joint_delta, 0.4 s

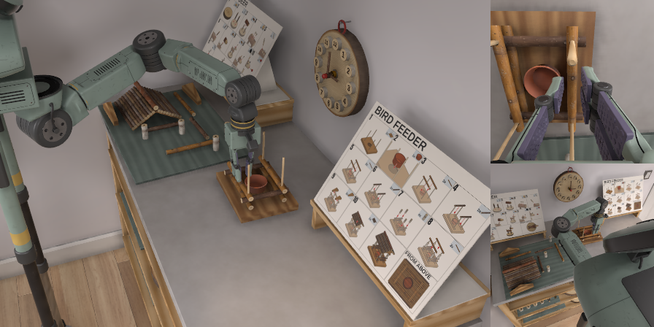R joints -23 108 90 95 73 89 20, 700 -232 109, 0 0 -100, -100 4 0, 21. Torso joints 604. Base. Camera 233 -1357 982, 32 76 -57, 92 -38 1

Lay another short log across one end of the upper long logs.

R447558427475437572542510 B500500500
